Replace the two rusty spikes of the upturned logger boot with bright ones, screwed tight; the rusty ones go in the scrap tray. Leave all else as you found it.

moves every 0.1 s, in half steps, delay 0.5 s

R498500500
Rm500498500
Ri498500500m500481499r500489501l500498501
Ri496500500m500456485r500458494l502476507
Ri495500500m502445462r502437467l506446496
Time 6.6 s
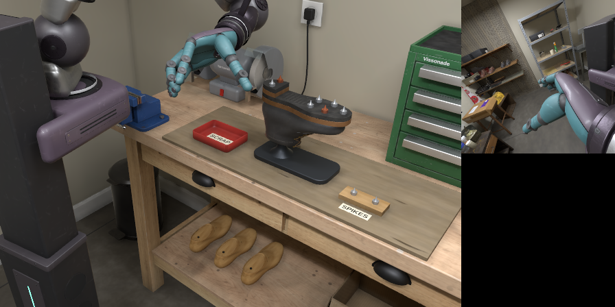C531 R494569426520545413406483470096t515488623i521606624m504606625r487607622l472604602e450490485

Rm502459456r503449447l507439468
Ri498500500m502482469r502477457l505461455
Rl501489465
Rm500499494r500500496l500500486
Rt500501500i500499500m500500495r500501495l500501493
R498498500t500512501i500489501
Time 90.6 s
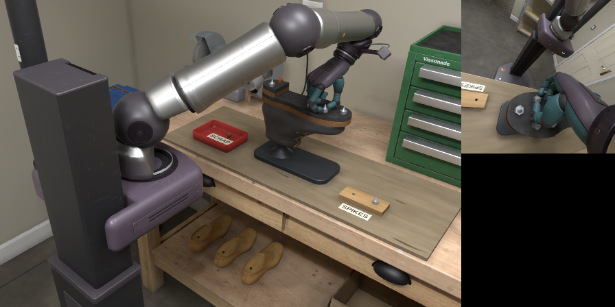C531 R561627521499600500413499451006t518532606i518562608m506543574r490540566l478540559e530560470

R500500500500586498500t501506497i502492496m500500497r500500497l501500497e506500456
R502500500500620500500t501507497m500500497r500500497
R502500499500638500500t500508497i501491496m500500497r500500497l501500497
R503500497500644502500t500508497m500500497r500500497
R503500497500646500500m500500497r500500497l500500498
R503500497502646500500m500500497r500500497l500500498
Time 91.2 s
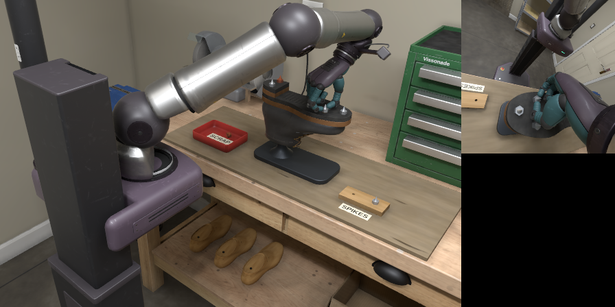C531 R561627521500600500408500460004t518533606i518559608m507543573r490540565l479540559e530560468

R501500496502646500500
R501500496502648500500m500500497r500501497l500501498
R499500496500648500500
R497500495500648500500m500500497l500501498
R497500495500646500500
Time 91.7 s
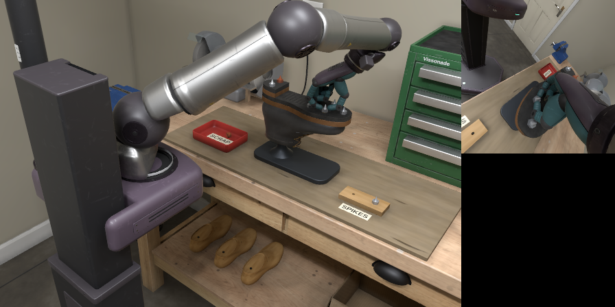C531 R562627521500600499412501548003t518533606i518559608m507543569r490540560l479540555e525552451

R495502495500646498500t501508496m500501498r499501499l500501499
R495502495499642498500
R493502494499624498500
R493502496500602498500m500501499r500502499
R493502496500584498500e426470587
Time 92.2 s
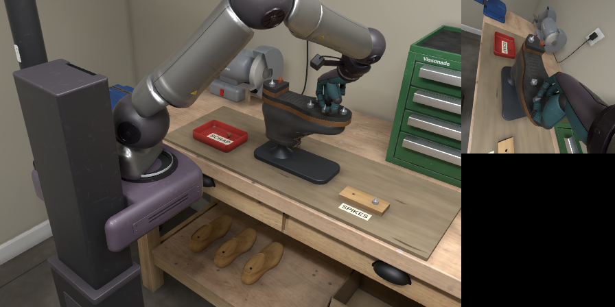C531 R563627521499600499492501600003t517533606i518559608m507543564r491541557l478541552e506534444

R494502499500574498500e437480582
R494500499500554498500
hold
hold
hold
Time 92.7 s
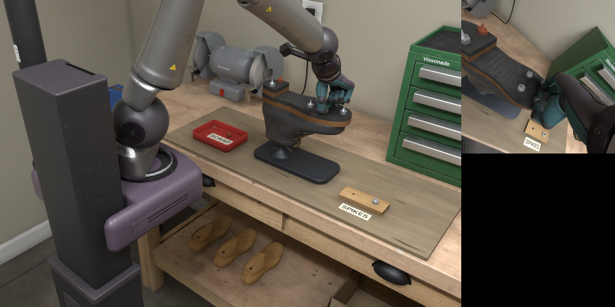C531 R563627520499600500570501572004t517533606i518559608m507545563r490542556l478542551e486522461

hold
hold
R496498501t501506497i501492496
R496494501t501502499i501497499
R496482501t500499500i500501500
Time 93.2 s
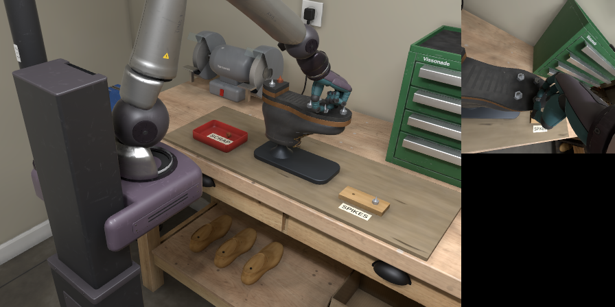C531 R562627519500600501587500549004t517533606i518559608m507545562r490543556l478542551e480520468

R496472501500496500500t500496501i500503500
R496474499500478500500t500494501i499505499
R499484498500456500500t500494500i499508499m500499505r500499502l500500502e525504455
R500494498500438500500m500499506r500498506l500499503
R502498500500424500500m500500506r500499504
R501496502502404500500i500501500m500500506r500499503l501498505
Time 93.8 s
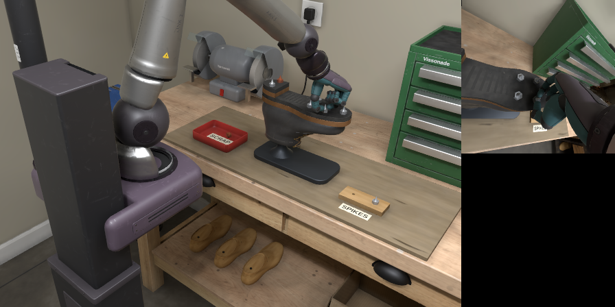C531 R562626520500600500587500549005t517533606i518560609m507545562r490543556l478542551e479520468

R501494502502384500500m500500505r500498504
R501494502504370501500m500499504l500500503
R501494502504364499500r500499503l500500502
R500496500504362499500m500500502r500500502
R498498500502362500500
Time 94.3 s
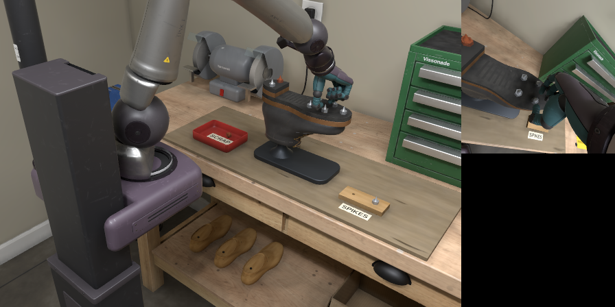C531 R562623520499600499567501574015t518526606i517568607m507544569r490541560l478541554e487522457

R496500499502362500500r500501501l501500501
R496500499500362500500r500501501
R496502499500362500500
R494500501498362500500
R494500501498362501500l500499500
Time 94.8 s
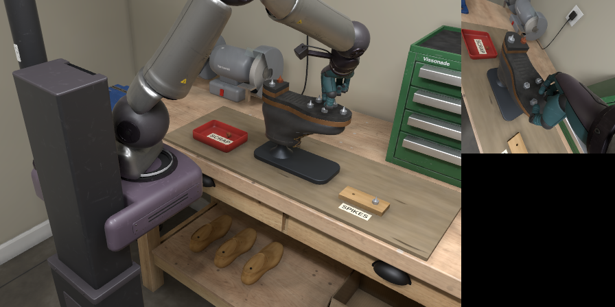C531 R562622521500600500486500599015t518526606i517568607m507544574r490539565l478540559e509536444

R492500500498362501500
R492500498498362501500
R492502498498370500500
R494512499498396500500
R494520501496426499500
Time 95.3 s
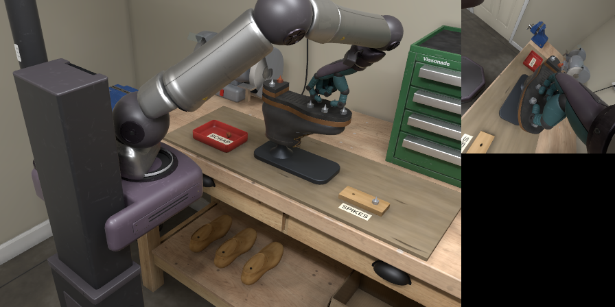C531 R562622521501600501412500548015t518526606i517568607m507544575r490540566l479540559e526552454

R496524501496454499500
R496520499498472500500
R498512500
hold
hold
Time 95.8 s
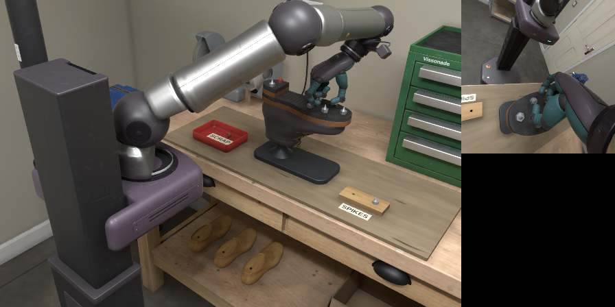C531 R561624521499600501407500462015t518526606i517568607m507544575r490540566l479539560e530559468

hold
hold
hold
hold
R499500498
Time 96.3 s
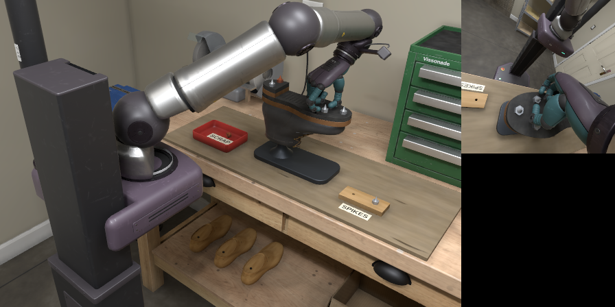C531 R561627521499600500413500451015t518526606i517568607m507544575r490540566l479539560e530559470

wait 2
Rt500505500i500495500
R499500498
Ri501495500
Ri501495500
Rt500501500i501495500
Rt500502500i500495500
Rt500503500i499500500
R498498500500506500500t500501500i500499500
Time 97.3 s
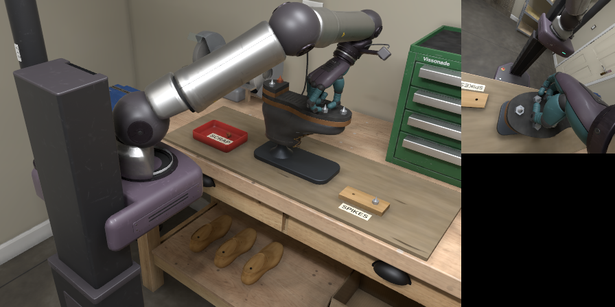C531 R561627521499600500413500451008t518531606i518563608m507544575r490540566l479539560e530560470

R498500500500542500500t501502499i501496498m500500499r500500499
R498500500500586500500t501505497i502493496m500500497r500500497l500500498
R500500500500620498500t501507496i502491495l501500497e500488432
R502498499500638500500m500500497r500500497
R503498497500644500500t500508496i501491496m500500497r500500497l501501497
R503498497500646500500m500500497r500500497
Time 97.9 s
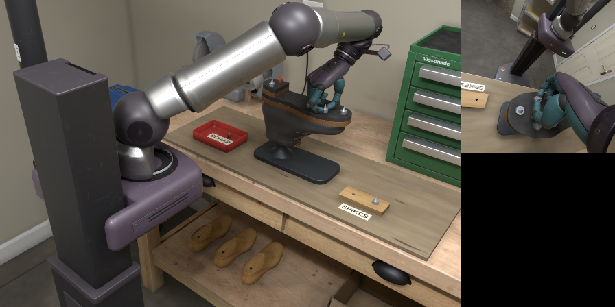C531 R561627521500600500411500455004t518533606i518560608m507544574r490540566l479539559e530560470

R503498497500646500500m500500497r500500497l500500498
R501498496500646500500m500500497r500500497l500500498
R501498494502648500500
R501500494502648500500m500500497r500501498l500501498
R499500494500648500500
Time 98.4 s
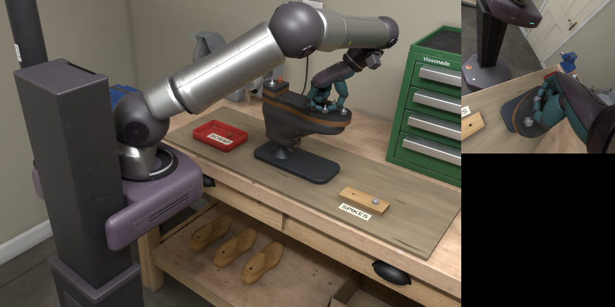C531 R561627521500600500405500530004t518533606i519559608m507544570r490540562l479539556e527554454

R498500493500646500500m500500497r499501498
R498500493499646498500
R496502493499642498500m500501498r499501499l500501499
R496500493499624498500
R495500495500602498500
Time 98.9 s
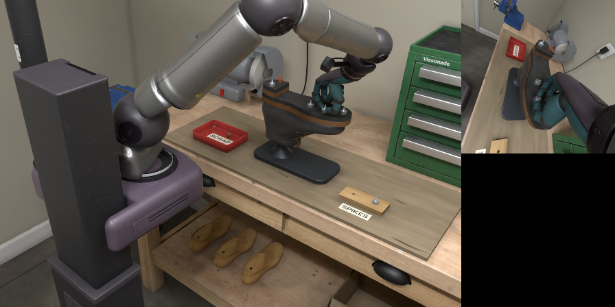C531 R562627521499600500472500596004t518533606i519559608m507544566r491541558l479540553e510537443

R495500495500584498500r500502499l500501499e426470585
R495500495500572498500
R495500497500554498500
hold
hold
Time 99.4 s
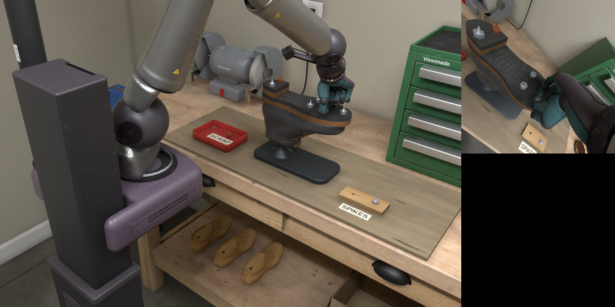C531 R562627520499600499560501580004t518533606i518559608m507545563r490542557l478541551e489523458

hold
hold
hold
R497496497t500506497i501492496
R497492497t500503499i500496499
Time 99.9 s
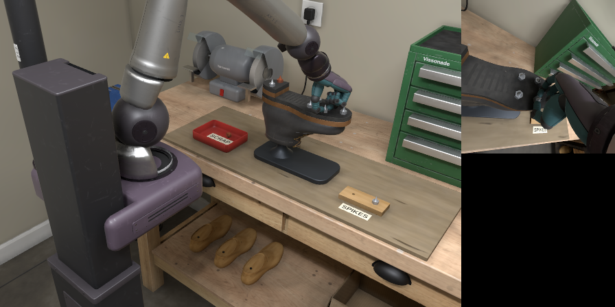C531 R562627519500600501587500550004t518533606i518559608m507545563r490543556l478542551e480520469

R497482497t500499500i500501500
R499472498500496500500t500497500i500503499
R499474498500478500500t500494500i500505499
R500484500500456500500t499493501i499508499m500499504r500498504l500498503
R502492500500440500500i499506500m500499506r500499503l500499503
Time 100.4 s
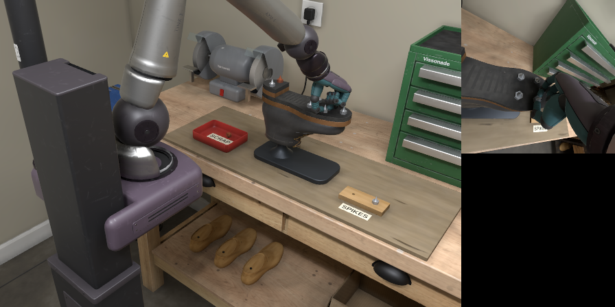C531 R562627519500600500587500549004t518533606i518559608m507545563r490543556l478542551e480520469

R502496500500426500500t500498500m500500506r500498507l501498506
R501496502502406500500m500500506r500500504l501499503
R500496502502384500500m500500505r500500504e598548410
R501494502504370501500i500499500m500499504r500500502l500500502
R501494502504364499500r500500502
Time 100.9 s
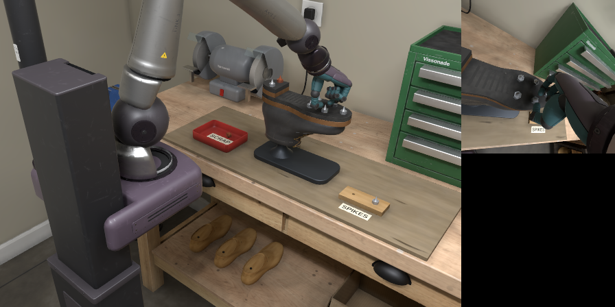C531 R562624519500600499580501560013t517527606i518566608m507544565r490542558l478541552e482520463

R500496502504362501500m499500502r500500502
R498498501504362501500l501500502
R496500499502360500500r500499501
R496500499502362500500r500499501
R496500499500362500500
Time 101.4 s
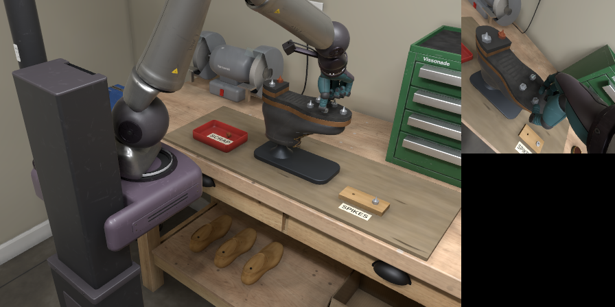C531 R562623520500600499515501599014t518526606i517567608m507543573r490541564l478540557e500529447

R494500499498362501500
R494500501498362501500
R492500500498362501500
R492500500498362500500
R492502500498370500500
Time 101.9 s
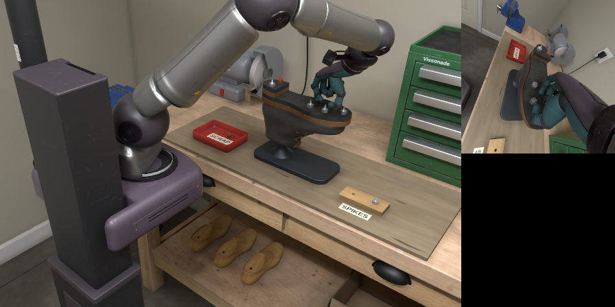C531 R562623521500600501436500577014t518526606i517567608m506544574r490541566l479540559e520546448

R494512501498396500500
R496520501498426500500
R496524499498454500500
R496520499498472500500
hold
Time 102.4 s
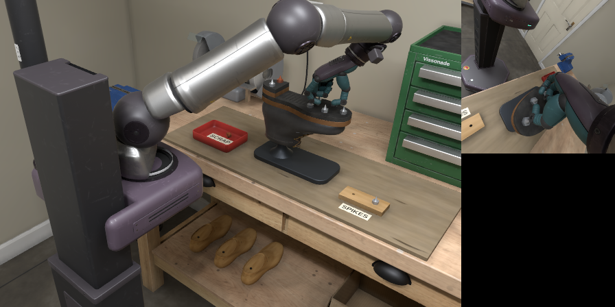C531 R561623521500600501400500494014t518526606i517567608m506544574r490540566l479540559e529557464

hold
hold
hold
R498500500t500505500i501495500
hold
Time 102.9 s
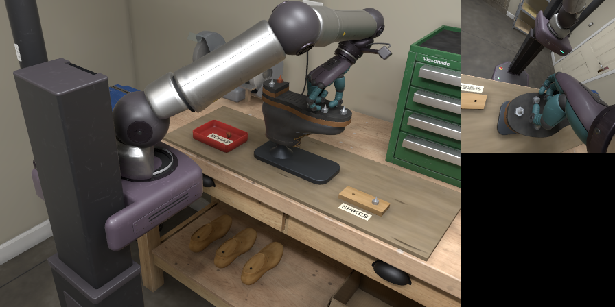C531 R561627521499600500412500452014t518526606i517567608m506544574r490540566l479540559e530559470

Ri501495500
Ri500495500
Rt500501500i500495500
Rt500502500i500495500
Rt500503500i500500499
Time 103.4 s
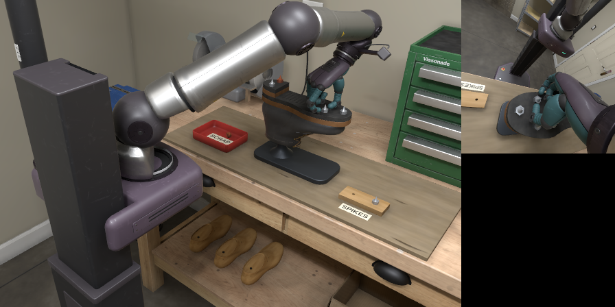C531 R561627521499600500413500451009t518530606i518564608m506544574r490540566l479540559e530559470

R498500500500506500500t500499500i500499499
R500500500500542500500t500502499i501495498m500500499r500500499l500500499
R500500500500586500500t501505497i502492496m501500497r500500497l500500497
R502500499500620498500t501508497i502491496
R504500499500638500500t501507497m500500497r500500497
R505498497500644500500t501508497i501491496m500500497r500500497l501501498
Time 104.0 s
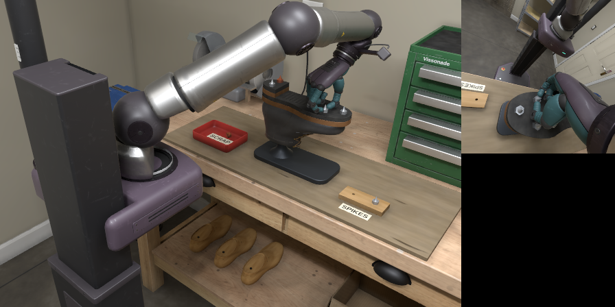C531 R561627521500600500413500451004t517533606i518560608m506544574r490540566l479540559e530559470

R503500497500648502500m500500497l501501498
R503500495500648500500m500500497r500500497l501501498
R501500494500648500500m500500497l500500498
R501500494500648500500m500500497r500501497l500500498
R499500494500648500500
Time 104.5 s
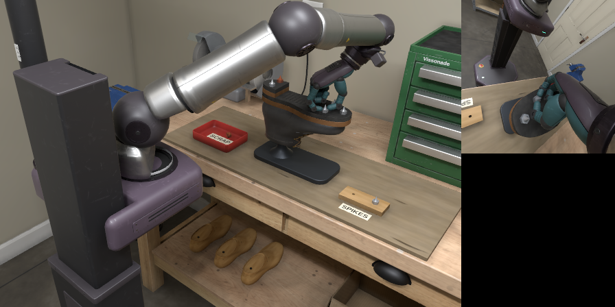C531 R561627521501600500401501510004t518533606i519559608m506544571r490540562l479540556e528555459

R499500494502648500500m500500497r500501498l500501498
R498500493500648500500
R496502493500646498500
R496502493499642498500t500508496m500501499r499501499
R493502494500624498500
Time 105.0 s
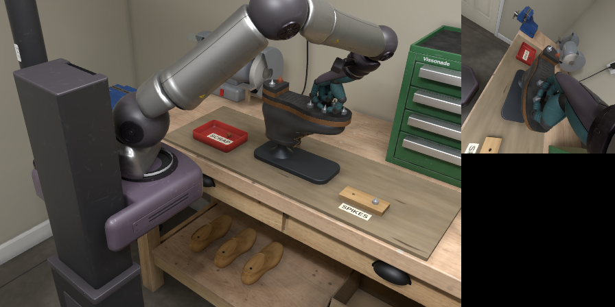C531 R562627521500600499454501589003t518533606i518559608m506544566r490541558l479541553e514540446

R495502495500602498500
R495502497500584498500e429474582
R495500497500572498500
R495500497500554498500
hold
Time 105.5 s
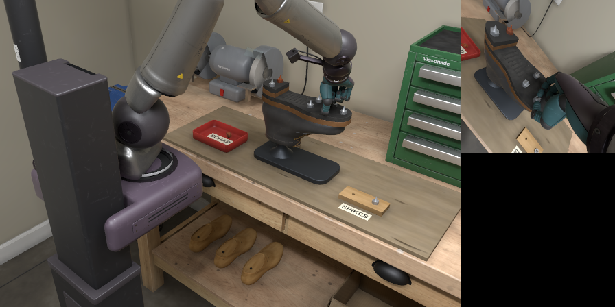C531 R563627520499600499547501588004t518533606i518559608m506544563r490542557l478542551e492524455

R496500499
hold
hold
hold
R496498499t501507497i501492496r500501499
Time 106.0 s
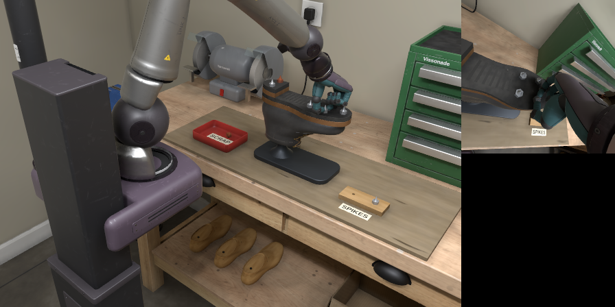C531 R562627519500600500585500552004t518533606i518559608m506545563r490542556l478542551e480520468

R496492499t500503499i500496499
R496482499t500499500i500501500r500499500
R496472499500496500500t500497500i500503500r500499500
R499474498500478500500t500494500i500505499
R500484498500458500500t500494501i499508499m500499504r500499502l500498502e525502455
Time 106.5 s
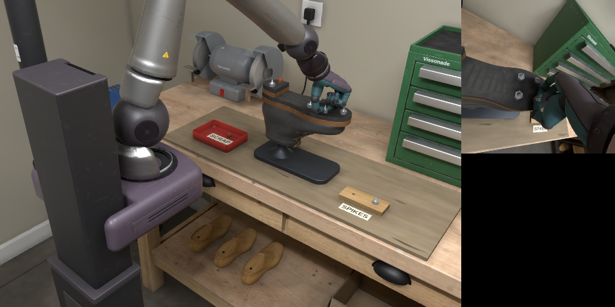C531 R562627519500600500587500549004t517533606i518559608m506545563r490542556l478542551e480520469

R502494499500440500500t500496500m500498507r500499506l501497503e545510441
R502498500502426500500m500498507r500500505l501498505
R501496502502404500500i500501500m500500506r500500503l501500504
R501494502502384500500m500501504r500500502l500500503e592542423
R501494502504370499500m500501503r500500502
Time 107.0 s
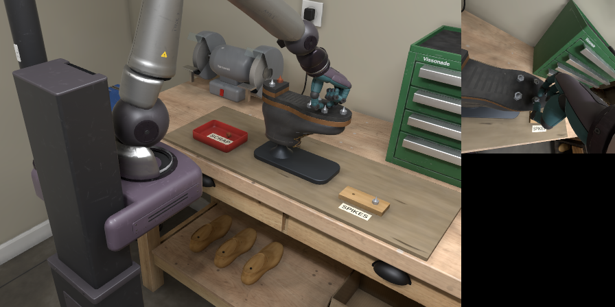C531 R562624520500600500584500554010t517529606i518563608m506545563r490542556l478542551e480520466

R500494502504364501500r500500502l500500502
R498496501504362501500m500500501r500500502
R498498500502362500500r500500502l501500502
R498500500502362500500r500500502
R496500499500362500500
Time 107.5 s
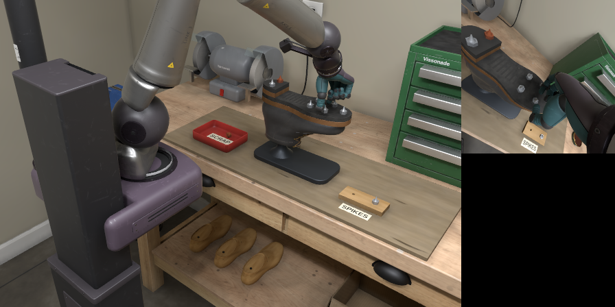C531 R562624520499600498541502591014t517527606i517568608m506543573r490541562l479539557e494525452

R496500499500362500500
R494500499498362500500
R494500501498362501500
R492500500498362501500
R492500500498362501500
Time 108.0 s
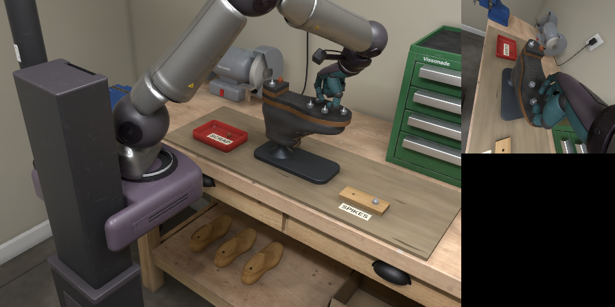C531 R562623521500600500451500587014t517527606i517568608m506543574r490541566l479539560e515541450

R492502498498370500500
R494512499498396500500
R496520499498426500500
R496524499498454500500
R498520500498472500500
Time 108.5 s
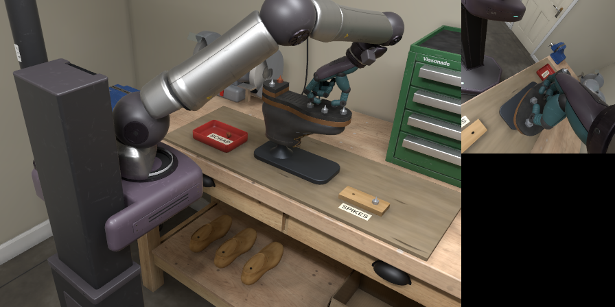C531 R562623521500600501401500513014t517527606i517568608m506543574r490541566l479539560e527554463

hold
hold
hold
R496500499
hold
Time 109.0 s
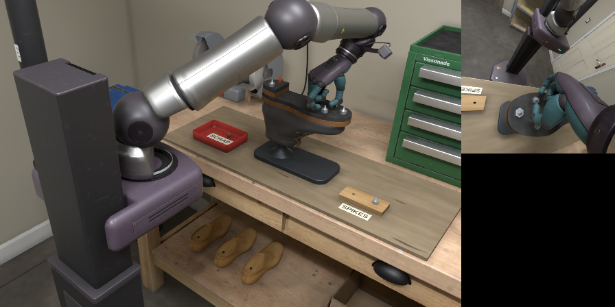C531 R561626521499600501411500455014t517527606i517568608m506543574r490541566l479539560e528557471

hold
R498500500t500505500i500495500
R498502500
Ri500495500
Ri501495500
Ri501495500
Rt500501500i501495500
